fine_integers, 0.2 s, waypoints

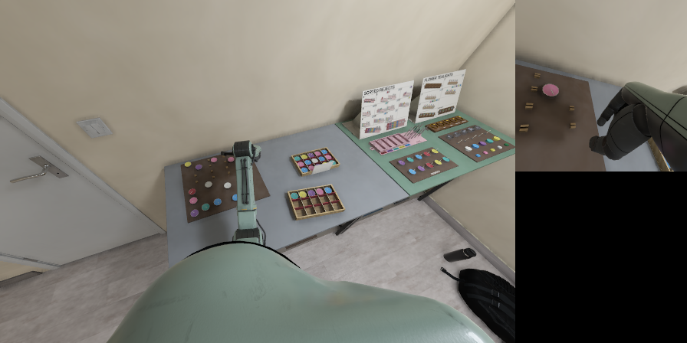R 684 -196 929, 0 -1 -100, 82 -58 1, 12, tips 20 34 149, 20 78 151, 8 52 89, -14 48 80. Base. Head -20 52. Camera 101 -26 1635, 58 -21 -79, -34 -94 0
68370,-19563,92947,27799,14380,-12,1176,1960,3431,14893,2031,7829,15063,827,5206,8915,-1373,4801,7999,0,0,0,-3496,9062

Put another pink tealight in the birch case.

72855,-16514,92865,27439,14976,126,1192,1972,3407,14897,2021,7810,15061,819,5150,8870,-1375,4801,8010,-1,2,-1,-3480,9067
